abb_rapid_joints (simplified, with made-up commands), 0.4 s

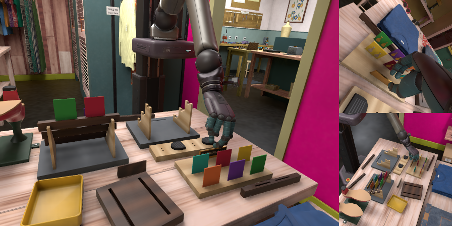R joints 17 64 3 83 41 -10 -56, 671 -173 68, 1 -21 -98, 99 -13 4, 15, tips 15 32 124, 24 62 125, 6 62 126, -10 40 66, -21 39 60. Torso joints 810. Base. Camera 1051 -581 355, -78 51 -36, 52 85 6
MoveAbsJ [16.9,63.8,3.2,82.7,41.4,-10.1,-56.2], v10, fine, tool0;
g_MoveTo 15.5;
Set_thumb [15.1,31.8,124.4];
Set_index [23.7,62.2,125.1];
Set_middle [6.4,62.4,125.5];
Set_ring [-10.1,40.1,66.3];
Set_little [-21.5,38.8,59.7];
Set_torso [810.5];
Set_base [0.0,0.0,0.0];

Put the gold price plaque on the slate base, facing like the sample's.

MoveAbsJ [18.1,66.7,5.0,81.4,39.4,-12.0,-55.7], v50, fine, tool0;
g_MoveTo 15.7;
Set_thumb [15.2,31.5,124.5];
Set_index [23.7,62.4,125.1];
Set_middle [6.3,62.3,125.6];
Set_ring [-10.1,40.2,66.6];
Set_little [-21.1,38.8,60.2];
